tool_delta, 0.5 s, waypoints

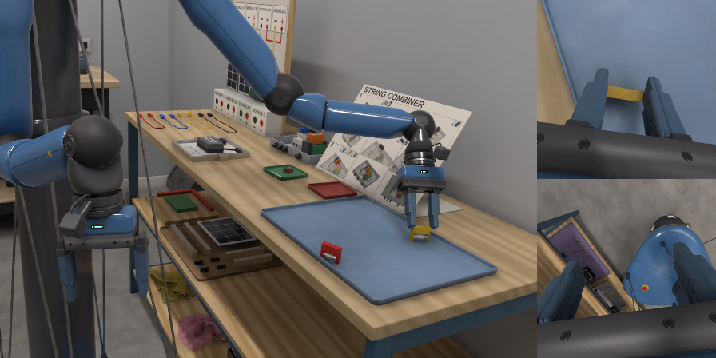R -210 419 674, 8 99 -8, -99 8 -11, 94. L 367 419 1023, 2 82 -58, -100 1 -3, 39. Base. Camera 472, 2 32 95, 100 -8 0

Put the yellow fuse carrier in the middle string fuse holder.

R500500500 L472524334531483555489 B500500500
